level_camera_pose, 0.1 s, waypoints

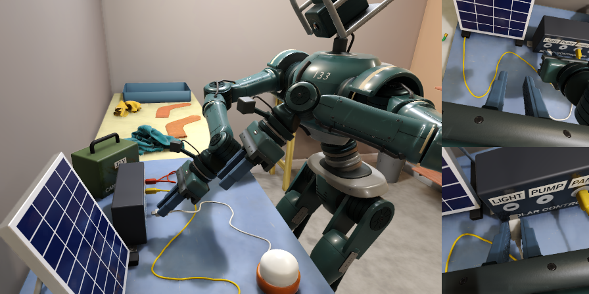R -129 418 619, -69 70 -15, -22 0 98, 17. L 15 285 527, -67 74 -8, -11 1 99, 25. Base. Camera 490, 1 38 92, 100 -2 0
R468604405431570485478500598017 L504571382433574492489501599025 B500500500

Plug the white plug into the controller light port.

R467605405431570484478500597000 L504571382433574492488501599026
